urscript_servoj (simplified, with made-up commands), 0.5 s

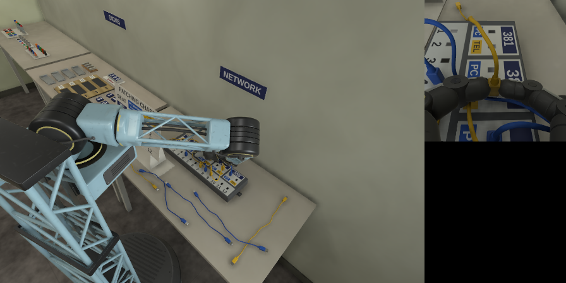R joints 66 91 36 90 21 42 -51, 633 -139 72, 32 84 -44, 93 -37 -3, 8, tips 0 -18 157, 30 95 176, 0 13 159, -30 94 176. Torso joints 771. Base. Camera -250 -558 1050, 68 26 -69, 41 -91 6
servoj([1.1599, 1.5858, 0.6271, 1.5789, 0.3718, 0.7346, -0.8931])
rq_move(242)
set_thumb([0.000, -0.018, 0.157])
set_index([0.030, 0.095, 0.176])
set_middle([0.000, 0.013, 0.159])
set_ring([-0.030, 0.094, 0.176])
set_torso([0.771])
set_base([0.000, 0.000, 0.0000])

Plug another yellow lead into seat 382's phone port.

servoj([1.1559, 1.5999, 0.6245, 1.5644, 0.3699, 0.7359, -0.8961])
rq_move(255)
set_thumb([0.000, -0.003, 0.149])
set_middle([0.000, -0.010, 0.143])
set_base([0.000, 0.000, -0.0001])
